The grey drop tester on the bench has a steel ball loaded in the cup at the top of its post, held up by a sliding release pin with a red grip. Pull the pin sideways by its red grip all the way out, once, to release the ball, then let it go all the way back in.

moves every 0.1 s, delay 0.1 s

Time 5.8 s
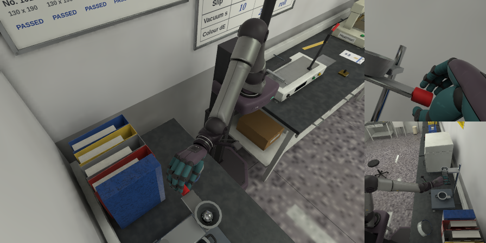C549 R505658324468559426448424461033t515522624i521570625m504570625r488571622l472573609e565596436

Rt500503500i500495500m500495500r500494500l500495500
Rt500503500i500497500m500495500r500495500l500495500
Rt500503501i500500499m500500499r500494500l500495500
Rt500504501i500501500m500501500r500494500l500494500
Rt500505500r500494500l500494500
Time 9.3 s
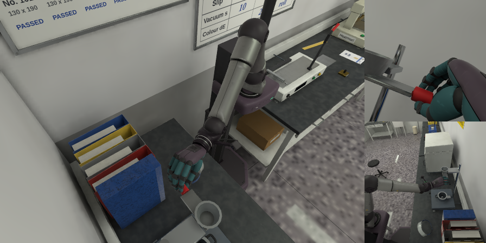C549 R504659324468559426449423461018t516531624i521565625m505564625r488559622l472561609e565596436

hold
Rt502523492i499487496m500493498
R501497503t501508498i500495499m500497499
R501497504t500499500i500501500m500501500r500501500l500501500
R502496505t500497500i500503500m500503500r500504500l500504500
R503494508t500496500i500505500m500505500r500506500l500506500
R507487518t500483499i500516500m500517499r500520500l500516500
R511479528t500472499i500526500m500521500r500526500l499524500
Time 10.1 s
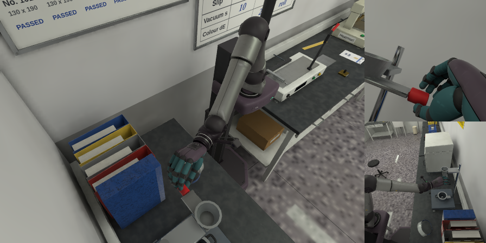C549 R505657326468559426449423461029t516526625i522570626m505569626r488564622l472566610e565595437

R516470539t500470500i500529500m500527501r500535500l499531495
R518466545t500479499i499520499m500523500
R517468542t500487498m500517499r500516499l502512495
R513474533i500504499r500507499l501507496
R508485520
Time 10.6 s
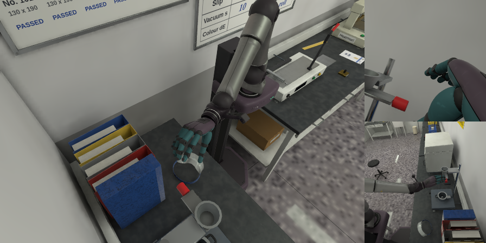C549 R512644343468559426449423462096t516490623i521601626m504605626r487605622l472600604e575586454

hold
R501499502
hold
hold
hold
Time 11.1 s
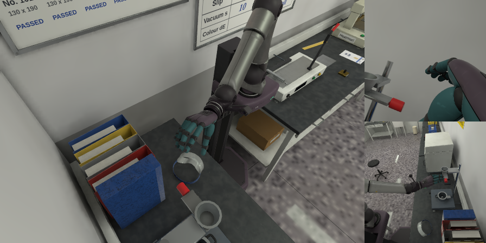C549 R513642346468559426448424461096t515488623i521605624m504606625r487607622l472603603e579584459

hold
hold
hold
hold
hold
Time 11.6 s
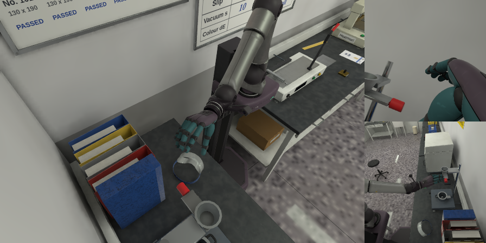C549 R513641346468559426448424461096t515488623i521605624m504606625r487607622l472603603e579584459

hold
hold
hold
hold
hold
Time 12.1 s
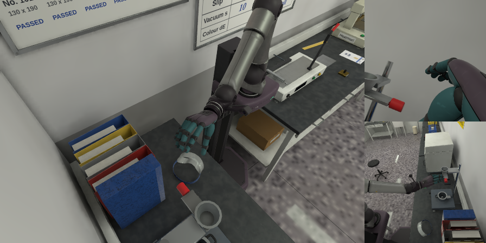C549 R513641346468559426448424461096t515488623i521605624m504606625r487607622l472603603e579584459

done
